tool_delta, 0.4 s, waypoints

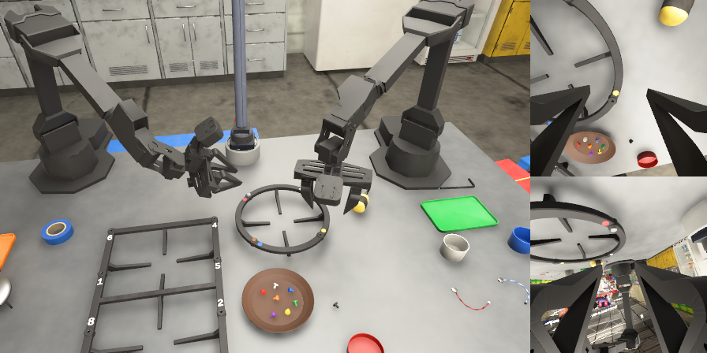R -67 515 637, 77 54 34, -32 -14 94, 37. L 136 538 557, 1 100 -2, 96 -2 -26, 65. Camera 620, 0 63 78, 100 0 0

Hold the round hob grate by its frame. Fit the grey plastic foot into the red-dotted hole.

R498502491499501499529 L500500491500500500501
